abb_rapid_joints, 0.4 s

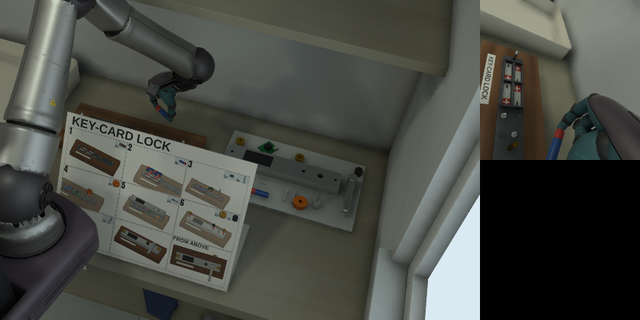R joints -16 52 -35 92 -102 -64 53, 570 39 923, 0 -1 -100, 37 93 0, 30, tips 15 16 124, 15 76 125, 6 45 63, -10 42 56, -22 42 51. Torso joints 738. Base. Camera -358 -563 1938, 63 26 -73, 46 -88 9
MoveAbsJ [-15.9,52.5,-35.0,92.1,-101.5,-64.0,53.0], vmax, fine, tool0;
g_MoveTo 29.6;
Set_thumb [14.9,15.5,124.4];
Set_index [14.9,75.6,125.1];
Set_middle [6.1,44.7,62.6];
Set_ring [-10.1,42.4,56.0];
Set_little [-21.9,41.8,50.7];
Set_torso [738.2];
Set_base [0.0,0.0,0.0];

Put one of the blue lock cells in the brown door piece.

MoveAbsJ [-23.6,52.9,-30.9,89.9,-112.7,-71.2,41.6], vmax, fine, tool0;
g_MoveTo 14.2;
Set_thumb [15.4,28.2,122.2];
Set_index [16.1,63.7,123.3];
Set_middle [6.1,44.8,62.7];
Set_ring [-10.6,41.9,56.5];
Set_little [-21.2,40.9,51.3];
